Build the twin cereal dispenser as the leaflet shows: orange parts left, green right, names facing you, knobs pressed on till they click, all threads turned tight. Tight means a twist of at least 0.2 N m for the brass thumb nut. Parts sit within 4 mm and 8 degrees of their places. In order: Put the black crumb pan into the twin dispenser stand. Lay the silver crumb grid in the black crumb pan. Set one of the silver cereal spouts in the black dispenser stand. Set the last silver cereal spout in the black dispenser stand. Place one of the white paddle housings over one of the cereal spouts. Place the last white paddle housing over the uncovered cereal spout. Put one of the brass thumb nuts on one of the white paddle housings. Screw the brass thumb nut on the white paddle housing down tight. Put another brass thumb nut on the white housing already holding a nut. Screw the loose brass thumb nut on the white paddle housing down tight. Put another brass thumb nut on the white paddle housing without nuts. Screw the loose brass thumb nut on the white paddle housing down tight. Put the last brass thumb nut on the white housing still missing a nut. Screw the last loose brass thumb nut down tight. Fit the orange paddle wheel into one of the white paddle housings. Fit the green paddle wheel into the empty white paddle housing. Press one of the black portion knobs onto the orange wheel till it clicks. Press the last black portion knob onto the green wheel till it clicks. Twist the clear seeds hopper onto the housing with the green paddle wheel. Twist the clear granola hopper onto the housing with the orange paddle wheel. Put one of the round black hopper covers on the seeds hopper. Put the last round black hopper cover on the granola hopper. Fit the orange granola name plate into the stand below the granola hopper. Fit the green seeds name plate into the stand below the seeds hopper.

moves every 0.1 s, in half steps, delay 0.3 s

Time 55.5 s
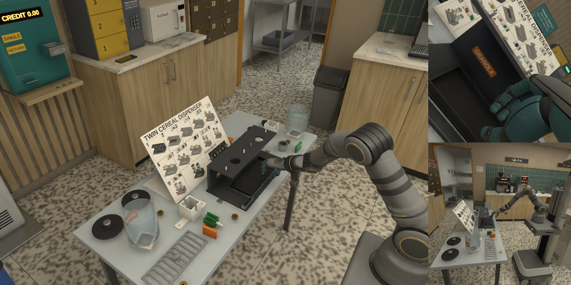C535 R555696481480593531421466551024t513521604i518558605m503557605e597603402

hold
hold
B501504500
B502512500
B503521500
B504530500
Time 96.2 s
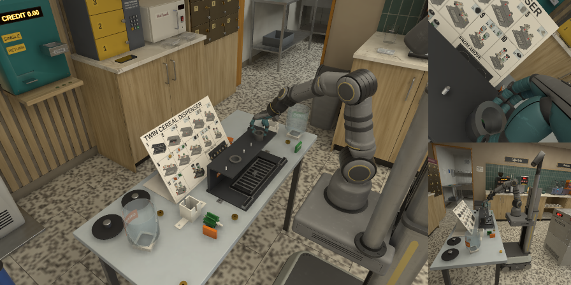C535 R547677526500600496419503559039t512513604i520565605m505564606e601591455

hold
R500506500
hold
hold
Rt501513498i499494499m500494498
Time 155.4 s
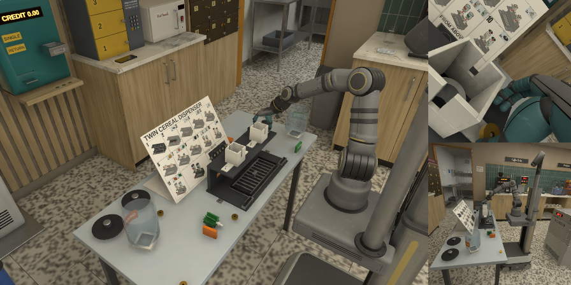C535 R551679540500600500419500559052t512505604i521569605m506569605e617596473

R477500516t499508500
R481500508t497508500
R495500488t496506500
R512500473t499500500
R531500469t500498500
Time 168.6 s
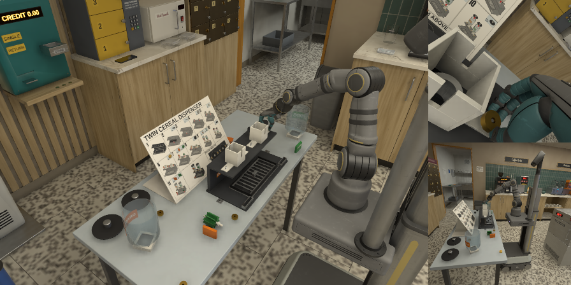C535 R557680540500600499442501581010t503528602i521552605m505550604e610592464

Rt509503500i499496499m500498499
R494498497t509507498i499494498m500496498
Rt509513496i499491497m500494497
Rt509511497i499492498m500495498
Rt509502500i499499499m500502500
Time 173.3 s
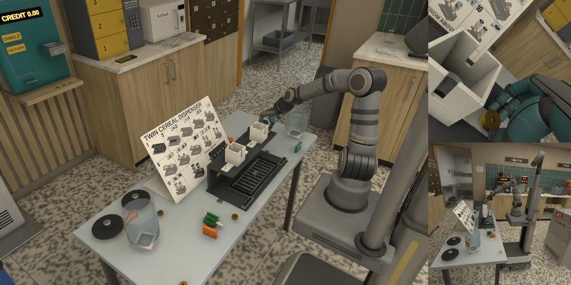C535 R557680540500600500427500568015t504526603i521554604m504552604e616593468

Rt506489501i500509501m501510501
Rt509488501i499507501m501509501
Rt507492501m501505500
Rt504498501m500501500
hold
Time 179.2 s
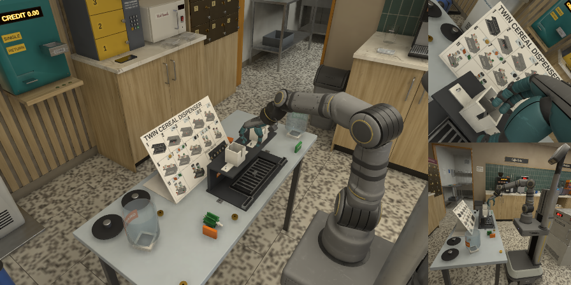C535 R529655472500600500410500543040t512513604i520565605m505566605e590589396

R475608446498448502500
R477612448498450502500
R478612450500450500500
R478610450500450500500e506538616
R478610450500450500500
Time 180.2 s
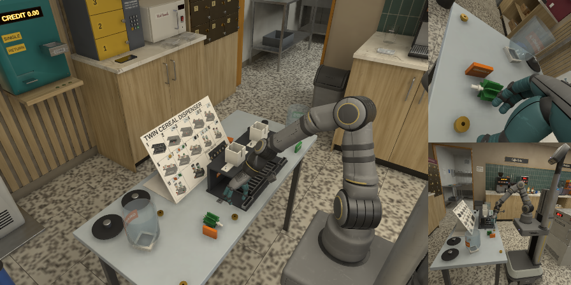C535 R517701444500600500407500463040t512513604i520565605m505566605e590601433

hold
hold
R500498500
R500496500
hold
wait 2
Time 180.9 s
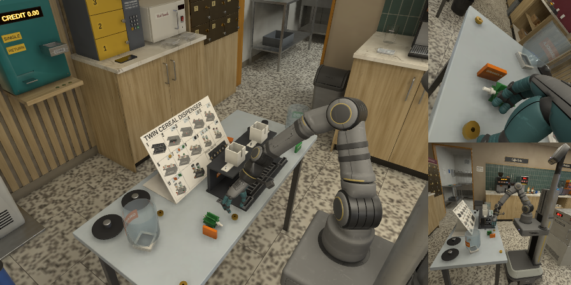C535 R517703443500600500409500459040t512513604i520565605m505566605e590601434

R500522502
R500542502
R500552502
R500544502
R500540500
R502536500
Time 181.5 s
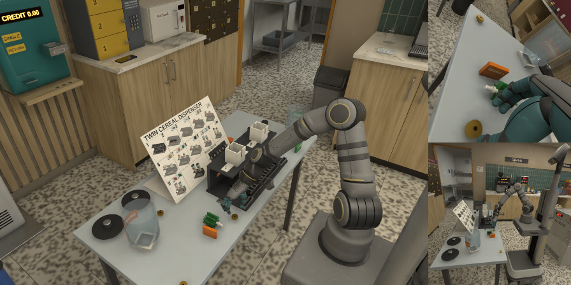C535 R517707443500600500409500459040t512513604i520565605m505566605e589605438

R500524500
hold
hold
Rt500503500i500497500m500498500
Rt500509500i500491500m500492500
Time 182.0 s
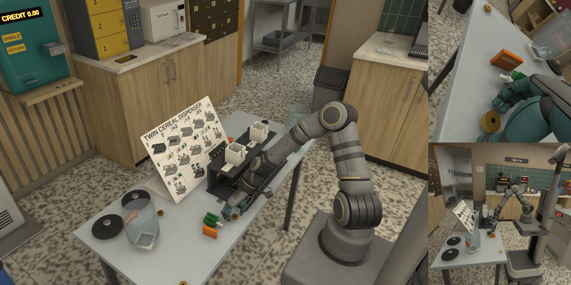C535 R517715443500600500409500459040t512513604i520565605m505566605e588609443

Rt500512500i500488500m500488500
Rt500512500i500487500m500488500
Rt500510500i500494500
R500500502t500500499i500498500m500500499
Rt501505498i499497499m500498499
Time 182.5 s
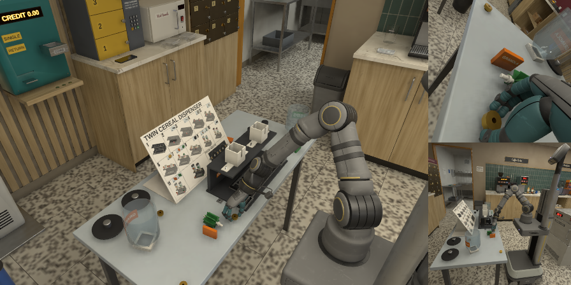C535 R517715443500600500409500459020t512523605i520555606m505555605e588609443

Rt501511496i499494497m500496497
R500498500t502514496i499493497m500494498
R500486500
R500472500i499493498m500493498
R500452500
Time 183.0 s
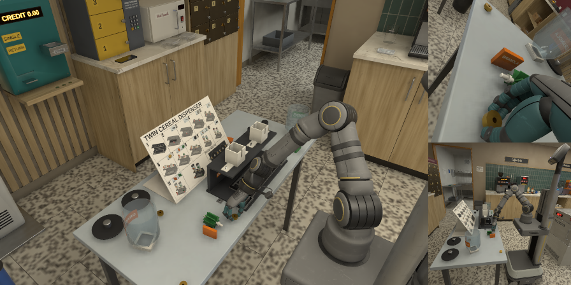C535 R517715443500600500409500459017t512524604i520553605m505554605e588609443

R500442500t501513496
R500454500
hold
hold
R500500502
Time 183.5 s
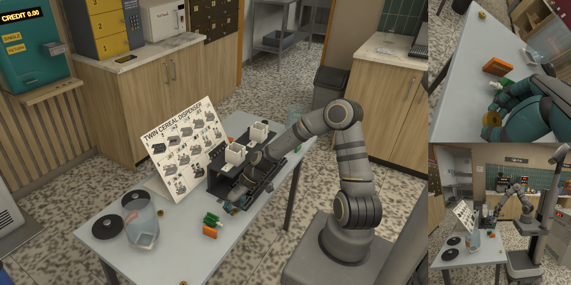C535 R517706443500600500409500459017t513524604i521553605m506554605e590603436

hold
R503492506
R506460524500502502500
R512422545
R517396561502504502500
R520388565
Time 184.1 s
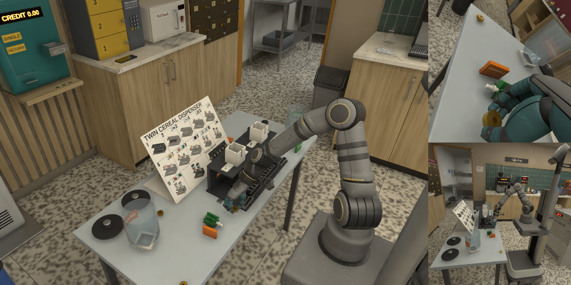C535 R517703445500600500409500460017t513524604i521553605m506554605e591602434

R520388565500504500500
R520388567
R520388567500504500500
R520388567500504502500
R520388567500504502500
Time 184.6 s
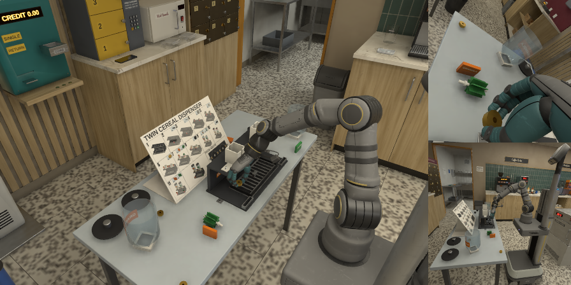C535 R521679459499600501408499462017t513524604i521553605m506554605e594595423

R520392573500504502500
R523410586500504500500
R529434600500504500500
R532474614500504500500
R534508619500504502500
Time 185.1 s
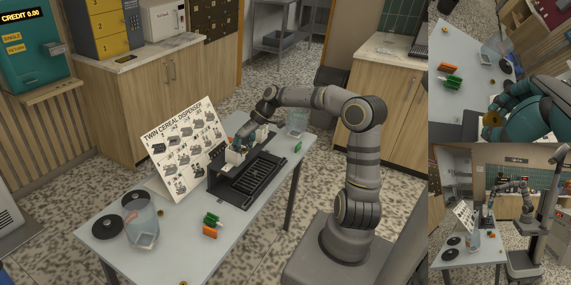C535 R526654474498600501406498465017t513524604i521553605m506554605e595595423

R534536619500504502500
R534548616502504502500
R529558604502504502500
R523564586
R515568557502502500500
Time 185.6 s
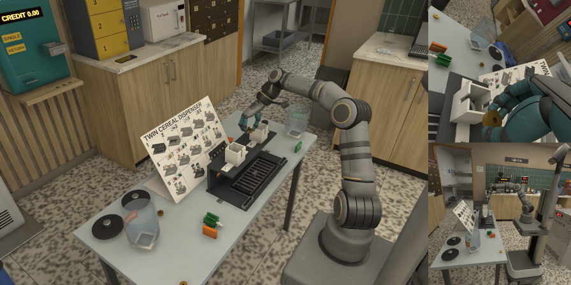C535 R534655500497600501405497467017t513524604i521553605m506554605e594608442

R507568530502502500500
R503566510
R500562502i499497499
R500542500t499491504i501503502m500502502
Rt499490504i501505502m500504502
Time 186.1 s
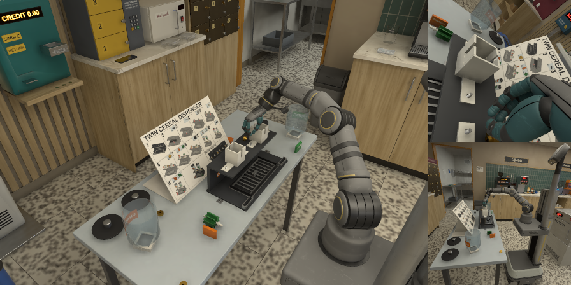C535 R537670513496600502405497469000t514535601i519547603m505548603e593619451

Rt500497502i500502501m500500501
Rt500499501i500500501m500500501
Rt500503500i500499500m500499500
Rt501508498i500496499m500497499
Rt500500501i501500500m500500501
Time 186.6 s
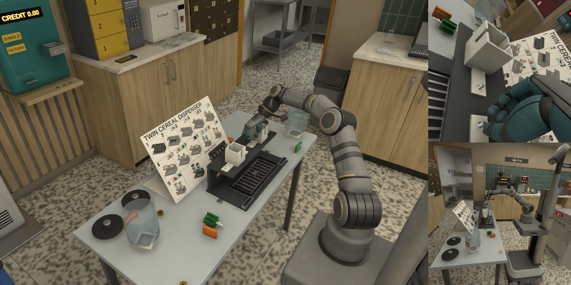C535 R537676513496600502405497469007t513530604i520549605m505549605e594620452

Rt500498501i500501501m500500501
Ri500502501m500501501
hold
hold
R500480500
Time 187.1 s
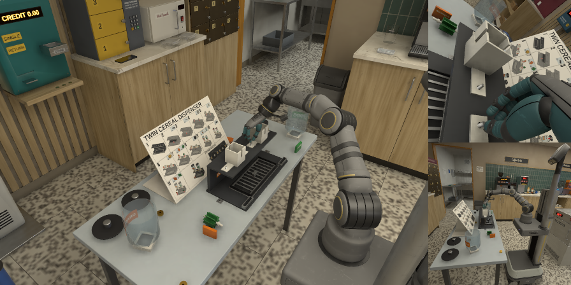C535 R537676513496600502405497469007t513530605i520549606m505549606e594620452

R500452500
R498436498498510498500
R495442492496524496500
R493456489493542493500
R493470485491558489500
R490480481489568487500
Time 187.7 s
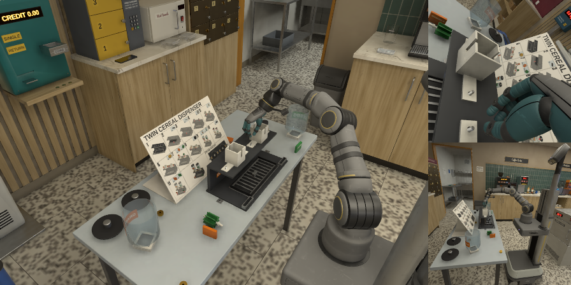C535 R537667512498600501403498475007t513530605i520549606m505549606e593617449

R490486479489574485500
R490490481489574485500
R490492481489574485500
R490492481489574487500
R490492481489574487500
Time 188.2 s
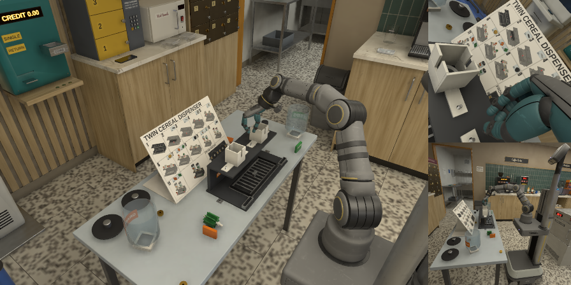C535 R535662508506599492404508526007t513530605i520549606m505549606e592604438

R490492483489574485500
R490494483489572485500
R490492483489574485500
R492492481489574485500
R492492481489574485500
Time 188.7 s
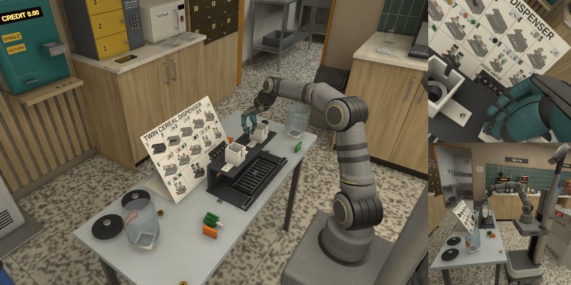C535 R533660503508597478435522573007t513530605i520549606m505549606e586598428

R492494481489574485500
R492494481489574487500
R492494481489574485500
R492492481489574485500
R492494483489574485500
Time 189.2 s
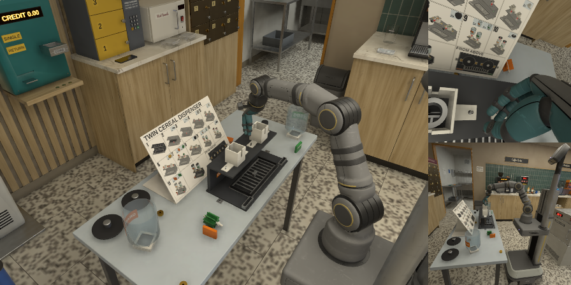C535 R531659498503594466488534593007t513530605i520549606m505549606e579598425

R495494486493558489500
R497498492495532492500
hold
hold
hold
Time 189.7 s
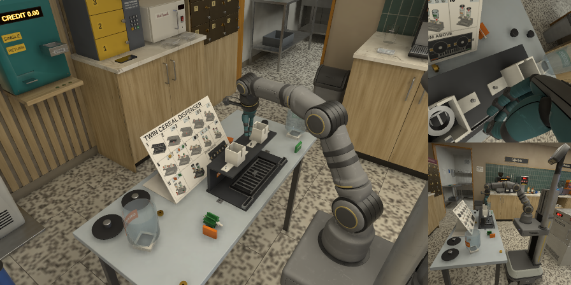C535 R530657494493592461535539585007t513530605i520549606m505549606e573601426

Rt500498500i500503500m500500499
Rt499489502i499513502m499493493
Rt500477502i499525502m499486478
Rt500467500i495530500m500489466
Rt501472498i496525497m501494469
Rt500480496i495516496m501501479
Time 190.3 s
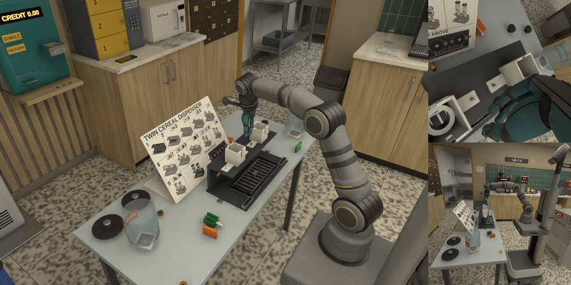C535 R530657494494591460536539585019t512520607i520562608m504541596e572602427

Ri496508497
hold
Ri499503499
B503500500
B512500500
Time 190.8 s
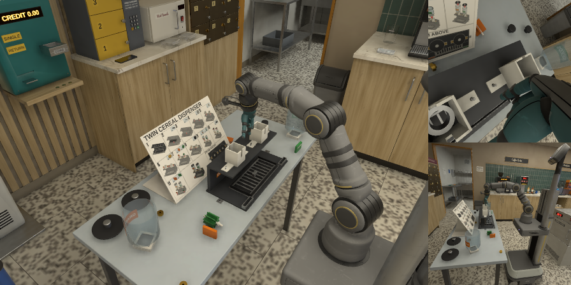C535 R530657494494591460536539585059t513490603i513586605m505536563e572602427

B528500500
B543500500
B553501501
B557501501
B554501501
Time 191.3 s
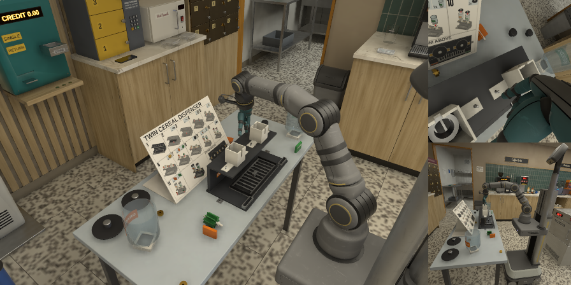C535 R522657500493592460536539585061t512489603i513589604m505536562e564602433

B545500500
B532500500
B516500500
hold
hold
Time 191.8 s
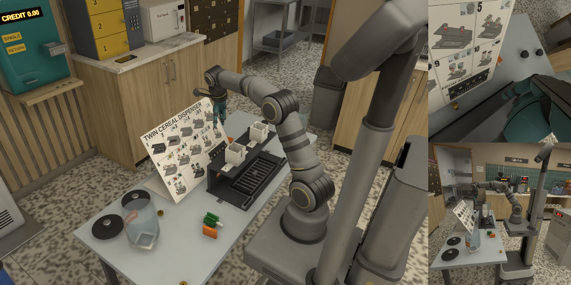C535 R501658515494591460536539585061t512489603i513589604m505536562e544602447

hold
hold
hold
hold
R500524502t500510501i500495501
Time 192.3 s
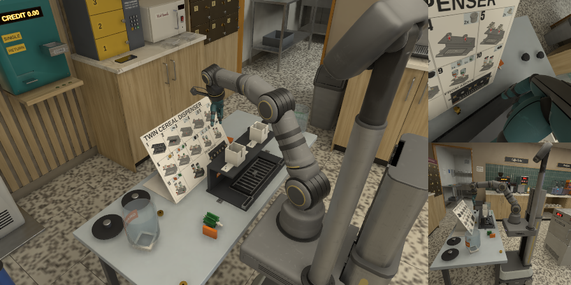C535 R501657515494591460536539585061t512489603i513589604m505536562e543602447

R498550502t500515501i500490501
R498568502t500515501i500489501
R498572504t500513500i500488500
R498572504t500513500i500488500
R498570504t500513500i500488500
R498570504i500488500
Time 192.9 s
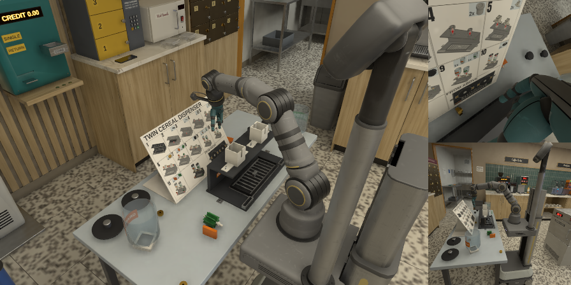C535 R500666515494591460536540585041t513504604i513578605m505536562e543603448

R500570504t500502500i500497500
R498570504t500498500i500499500
R498566502t500502500i500497500
R498546502i500494499
Rt500501500i500498500
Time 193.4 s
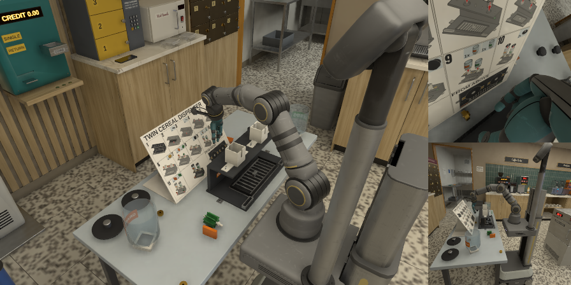C535 R500682516494591460536540585021t512517604i513563605m505536562e540606451

R500504500t500503500i500497500
Rt501508499i501493499m500500498
Rt500502500i500498500m500501500
R500502500500502500500t500499500i500502500m500500501
R502516500504504500500m500500501
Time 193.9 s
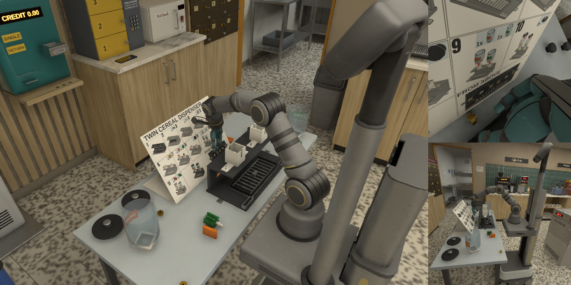C535 R500690516494591460536539585016t513519605i513559605m505536562e539608452

R504532498508506499500
R506544496510506497500t500499500i499501500
R506546496510506497500
R508548497510506497500
R506548497510506497500
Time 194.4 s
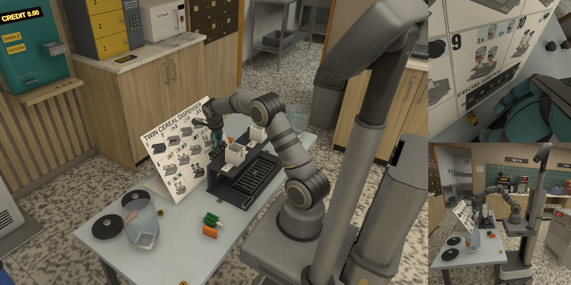C535 R500693516493593463538537585016t513520604i513559605m505537562e538608452

R508548497512506497500
R504544496510506497500
R504530498
R502514500504502500500
hold
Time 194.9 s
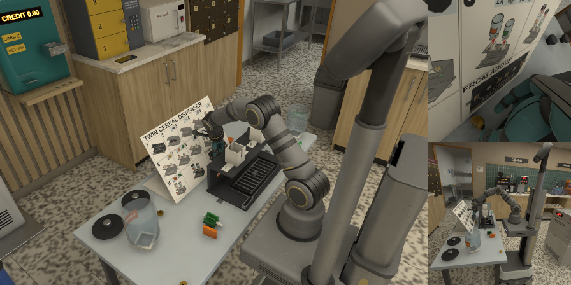C535 R502705515494595471543529586016t513519604i513559605m505537562e534610451

hold
R500498500
R500500500
R500508500498500498500
R502518500
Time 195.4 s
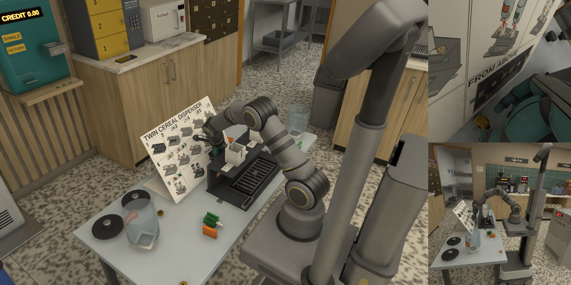C535 R502707515494596473544527586016t513519604i513559605m505537562e533611451

R502524500498500498500
R504524498
R504524498498500498500
R504524498
R502516500
R500508500500500498500
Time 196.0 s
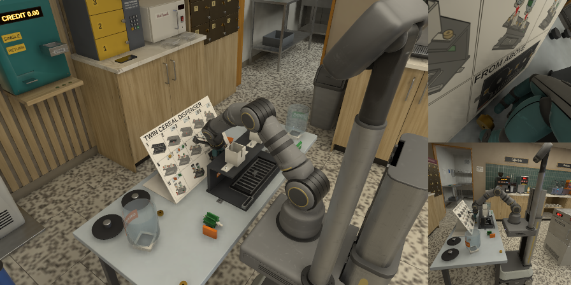C535 R502712515495596472544527585016t513519604i512559605m505537562e531613453

hold
Rt500503500i500498500
Rt500505500i500496500
Ri500496500
Rt500504500i500496500
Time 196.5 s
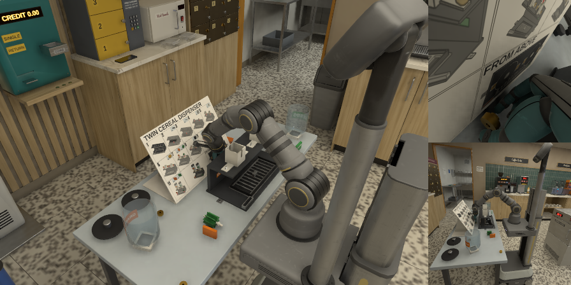C535 R503715515496596471545527585016t513519604i512559605m505537562e531615453

Rt500504500i500496500
Ri500496500
Rt500504500i501496500
Rt500504500i501495500
Rt499500500i500499500
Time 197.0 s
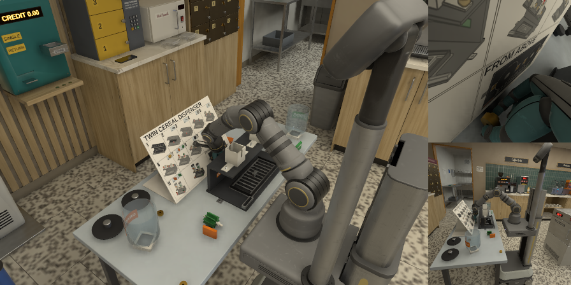C535 R503714515496596471545527585007t513526604i513554605m505537562e531614453

Rt501506498i501493498m500500499
Rt501513495i502487495m500500497
Rt502518493i503483493
Rm500500497
Rt502513496i502486495m500500497
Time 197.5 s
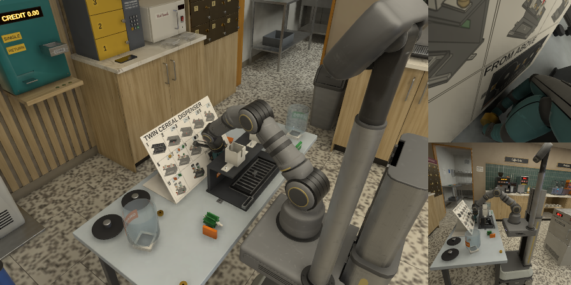C535 R503714515496596471545527585003t513528604i513551605m505537562e531614453

R500498502t501507498i500492497
R500490502t501506499i500494498m500500497
R500482502t501506498
R500470500m500500497
R498464502
